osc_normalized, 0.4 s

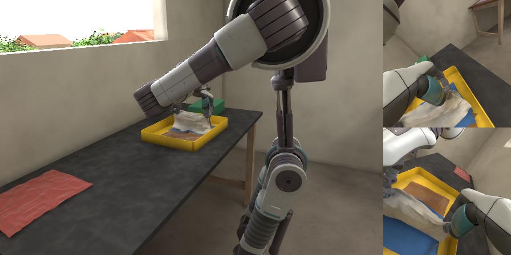R 533 -512 113, 0 1 -100, 24 97 1, 0, tips 18 44 152, 26 61 154, 6 68 152. L 341 -466 112, -1 0 -100, 25 97 0, 0, tips 26 -57 151, 30 -77 153, 5 -61 155. Base. Camera -4 922 565, 28 -90 -35, -96 -29 -3

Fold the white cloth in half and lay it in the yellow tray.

[-0.026, -0.129, -0.135, 0.000, 0.000, 0.000, 1.00, 0.000, 0.000, 0.000, 0.000, 0.000, 0.000, 0.000, 0.000, 0.000, -0.030, -0.127, -0.136, 0.000, 0.000, 0.000, 1.00, 0.000, 0.000, 0.000, 0.000, 0.000, 0.000, 0.000, 0.000, 0.000, 0.000, 0.000, 0.000]
